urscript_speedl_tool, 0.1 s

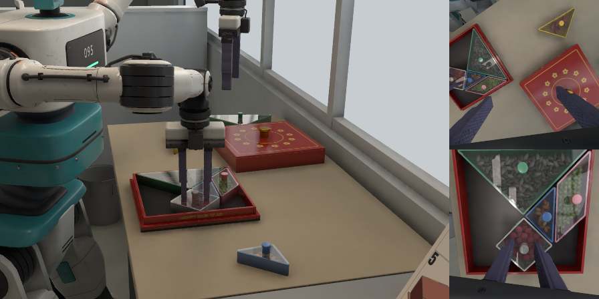R -59 543 1183, 0 100 0, 100 0 9, 40. L 22 338 1452, 0 100 0, 16 0 99, 128. Base. Camera 593, 1 35 94, 100 -2 0

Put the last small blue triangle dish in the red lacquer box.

speedl(in_tool([-0.041, 0.022, -0.119, 0.00, 0.00, 0.00]), a=5) # right
rq_move(176) # right
speedl(in_tool([0.000, 0.000, 0.000, 0.00, 0.00, 0.00]), a=5) # left
rq_move(0) # left
set_base([0.000, 0.000, 0.00])
